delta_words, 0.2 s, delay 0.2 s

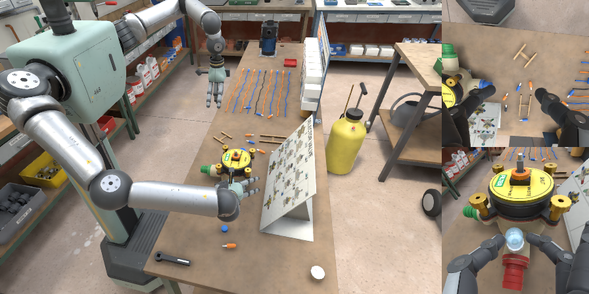R 4 743 643, 7 50 86, 100 -1 -7, 29, tips 0 -24 145, 23 99 132, 0 23 146, -23 100 131. L -36 573 1019, 0 100 0, 23 0 97, 57, tips 0 38 145, 23 -103 129, 0 -36 147, -23 -103 129. Base. Camera 857, -3 65 76, 100 5 0

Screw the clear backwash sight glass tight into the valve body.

R left 2 away 1 cw 5 tipleft 1 close 8t500504499i500503497m500494499r500502498 L right 0 tipaway 0 open 1t500500500i500500500m500500500r500500501 B500500500
